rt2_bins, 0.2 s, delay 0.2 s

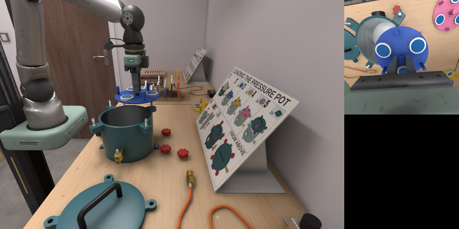R 488 -111 207, -1 0 -100, 3 100 0, 21. Base. Camera 619 -741 396, 0 91 -42, 100 1 1

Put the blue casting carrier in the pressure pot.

0 121 110 125 128 128 128 255 128 128 128
